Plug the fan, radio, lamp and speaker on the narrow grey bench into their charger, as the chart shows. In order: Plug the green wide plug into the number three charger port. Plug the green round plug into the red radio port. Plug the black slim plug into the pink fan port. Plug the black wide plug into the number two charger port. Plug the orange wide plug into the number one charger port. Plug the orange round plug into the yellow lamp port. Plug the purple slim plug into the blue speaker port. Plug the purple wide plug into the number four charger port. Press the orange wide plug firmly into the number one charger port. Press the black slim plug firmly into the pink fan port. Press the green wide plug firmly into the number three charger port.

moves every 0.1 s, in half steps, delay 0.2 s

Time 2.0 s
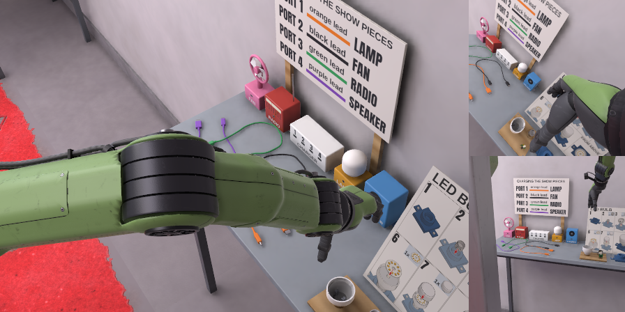C548 R532710389500600500567500574096t515488623i521606624m504606625r487607622e477610338

hold
E507501
E525504
E553509
E583515
E612520
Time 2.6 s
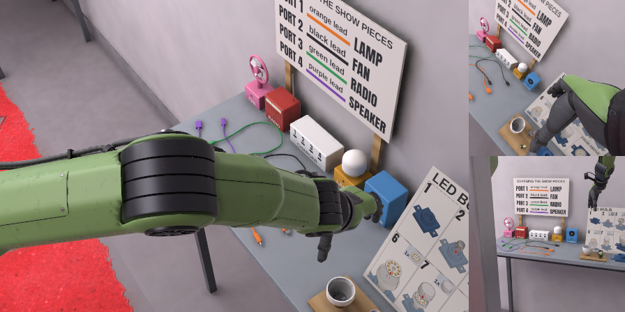C548 R532710389500600500567500574096t515488623i521606624m504606625r487607622e477610338

E636524
E653527
E662528
E664529
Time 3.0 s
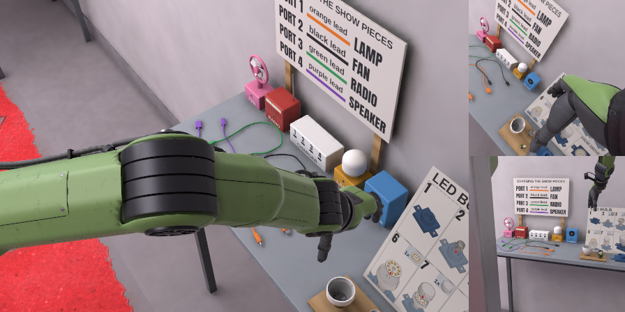C548 R532710389500600500567500574096t515488623i521606624m504606625r487607622e477610338

E658528
E644526
E623522
E597517
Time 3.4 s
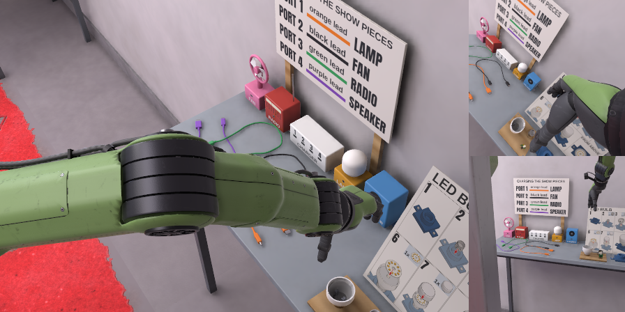C548 R532710389500600500567500574096t515488623i521606624m504606625r487607622e477610338

E566511
hold
hold
hold
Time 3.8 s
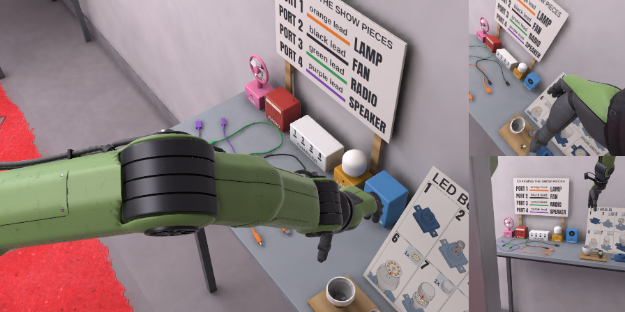C548 R532710389500600500567500574096t515488623i521606624m504606625r487607622e477610338

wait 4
Rm500499500
Ri498500500m500488501r500494501
Ri496500500m500457488r500467498
Ri495500500m502442464r502438474
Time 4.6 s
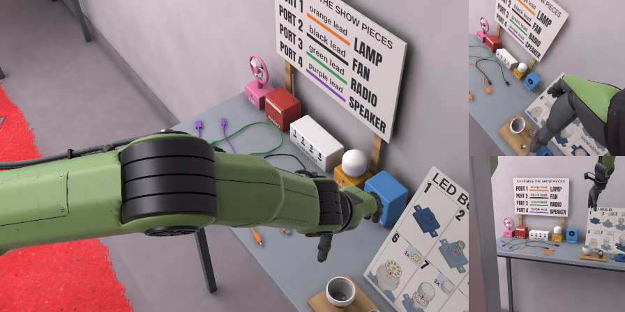C548 R532710389500600500567500574096t515488623i521606624m504606625r487607622e477610338

Rm502455454r502444453
Ri498500500m502479465r504469450
Rm501495484r502492472
Rm500498493
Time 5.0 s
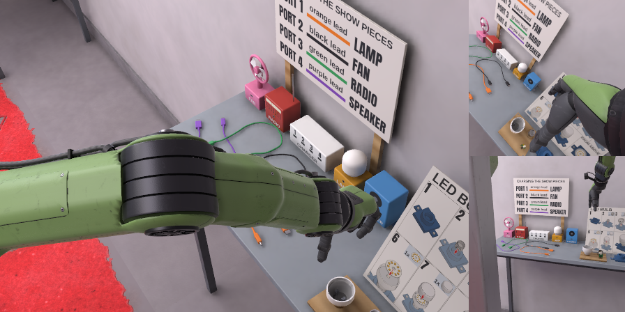C548 R532710389500600500567500574072t515488623i516604624m506546587r490542588e477610338

Rm500500495r500500495
R494496498502498504500t500507501i499493501
R482492490505494512500t500512501i499489501
R469486484510488519500t500513501i500488501
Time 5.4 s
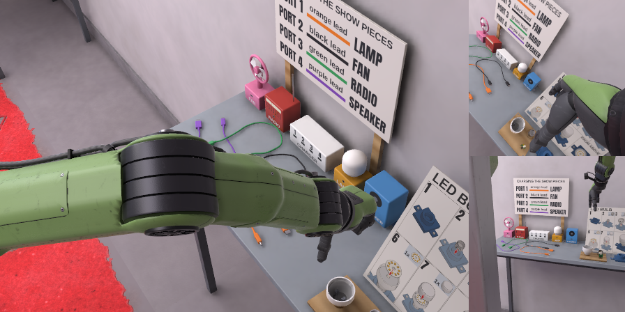C548 R532710389500600500567500575072t515488623i516605624m506544575r490540568e477610337

R459482478513482524500t500511498i500487493
R451480474515476529500t500511492i500487487
R450480473515474529500t501514483i501487483
R448478474516472527500i501490489
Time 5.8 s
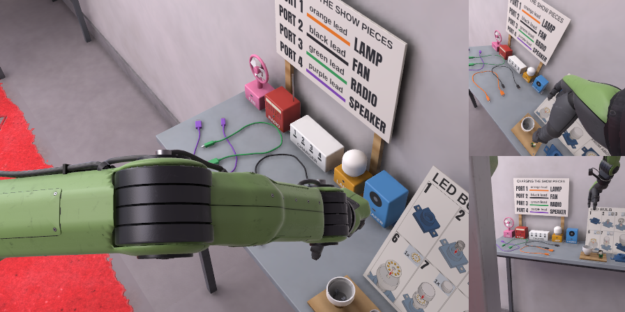C548 R524707386484598507558503581047t515504624i515587622m506544574r490540567e476612327

R445476475515468526500t501511490i502490495
R447478476515470523500t500510496i501490499
R454482480511476518500t501510498i501494499
R469488487508484512500t500503499i500496500
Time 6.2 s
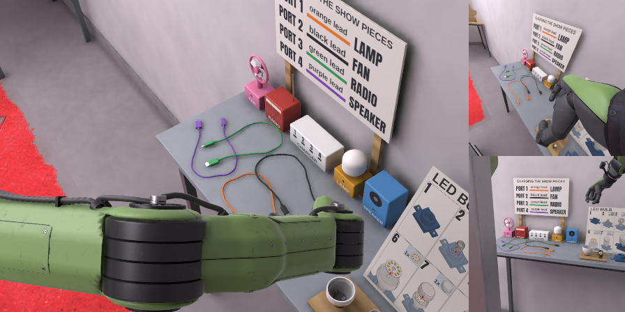C548 R512702380464592513538502592025t517518608i517573608m506544574r490540567e474616318

R487494494503492505500
R496498499i500499500
Rt500502500
R500500500500500500500t500501500i501497499r500500499
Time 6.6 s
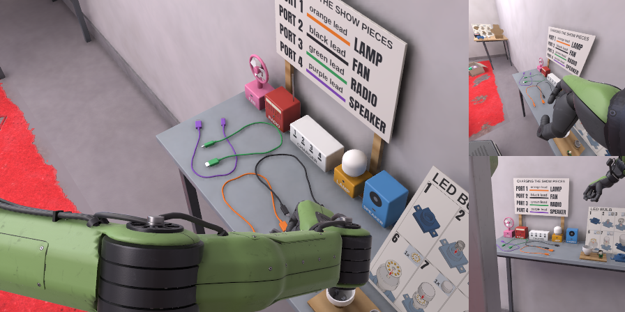C548 R506700378456589514529500596017t517524606i517568608m506544574r490540567e473617317

Ri500499500 B501500502
Rt501504499i501495498m500500499r500500498 B504500510
Rt500501500i499501500m500499500r500500501 B508500523
R500500506t500501500r500500501 B512500537
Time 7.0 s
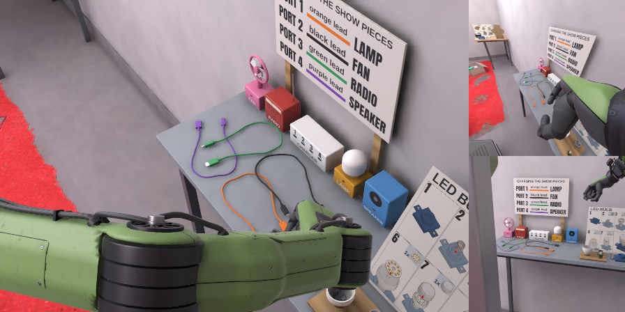C548 R506700379456589513528499596015t517525606i518566608m506544574r490540566e474617318

Rm500500501 B516501549
R500500508 B520501559
R498500507 B523501565
B525502570
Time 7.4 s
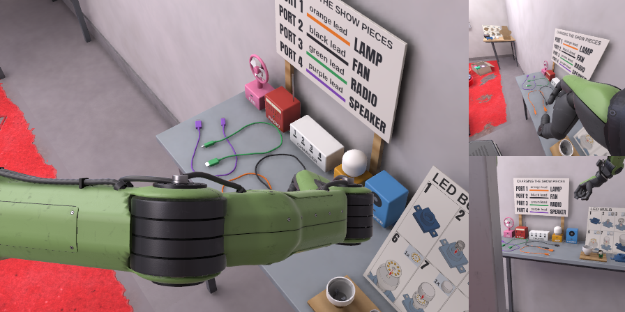C548 R507700401454589508516499599014t517526606i517567607m506543574r490540566e483617341

B526502576
B527502577
B526502575
B525502573
